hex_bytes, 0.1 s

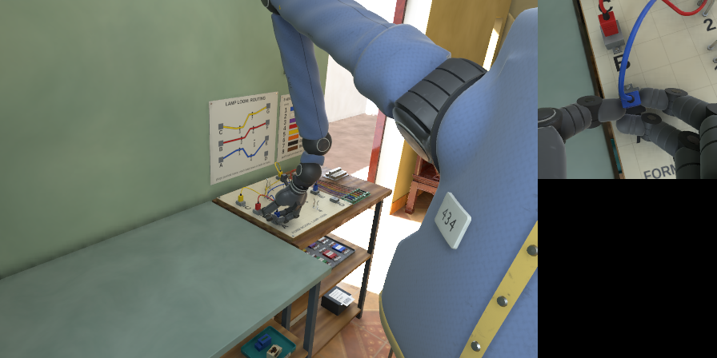R 55 649 1150, -33 86 38, 88 14 46, 0, tips 0 -13 159, 15 20 160, -15 -1 156. Base. Camera 684, 2 40 92, 100 -5 0

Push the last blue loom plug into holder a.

8008008007FA7D2805FFF8007F380D80080C80280081280D800800800
